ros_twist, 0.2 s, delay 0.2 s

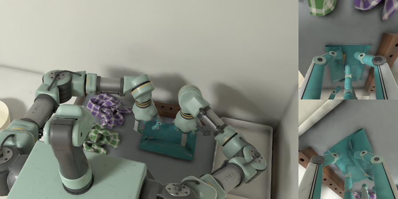R 502 -194 60, 5 0 -100, -49 87 -3, 36, tips 0 -26 146, 22 13 147, -23 13 147. L 510 -38 61, 3 -8 -100, 85 52 -1, 36, tips 0 26 147, 23 -13 147, -23 -13 147. Camera -302 -239 1205, 63 15 -76, 24 -97 0

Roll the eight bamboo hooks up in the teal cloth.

right_twist: {linear: {x: -0.002, y: 0.013, z: -0.021}, angular: {x: -0.01, y: -0.09, z: -0.01}}
right_gripper: {position: 0.036}
right_thumb: {thumb_x: 0.000, thumb_y: 0.000, thumb_z: 0.000}
right_index: {index_x: 0.000, index_y: 0.000, index_z: 0.000}
right_middle: {middle_x: 0.000, middle_y: 0.000, middle_z: 0.000}
left_twist: {linear: {x: -0.018, y: -0.017, z: -0.004}, angular: {x: -0.04, y: -0.04, z: 0.43}}
left_gripper: {position: 0.036}
left_thumb: {thumb_x: 0.000, thumb_y: 0.000, thumb_z: 0.000}
left_index: {index_x: 0.000, index_y: 0.000, index_z: 0.000}
left_middle: {middle_x: 0.000, middle_y: 0.000, middle_z: 0.000}
